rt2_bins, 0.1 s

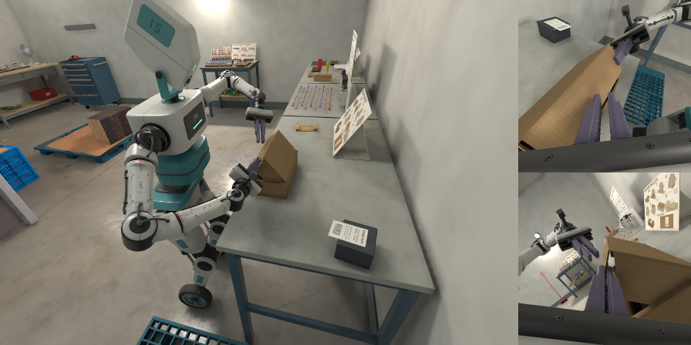R 401 -43 168, 14 99 0, 68 -10 -72, 2. L 394 113 189, 14 -82 -56, -90 -34 28, 13. Base. Camera 575 -887 699, -16 81 -57, 99 15 -6

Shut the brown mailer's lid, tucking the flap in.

0 128 128 128 128 128 128 255 130 127 125 128 128 128 230 128 128 128
